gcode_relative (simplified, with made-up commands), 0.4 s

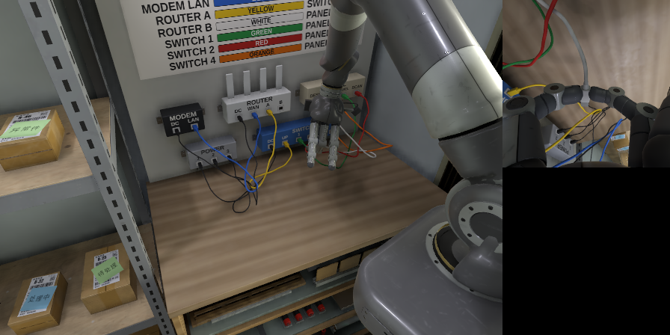R 584 -185 172, 3 17 -99, -78 62 8, 7, tips 0 -17 157, 30 124 158, 0 13 160, -30 123 158. Base. Camera 2 438 711, 68 -44 -59, -56 -82 -4

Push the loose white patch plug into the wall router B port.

G91 G1 X38.8 Y2.5 Z55.2 A2.0 B-2.4 C-25.6 S0.0
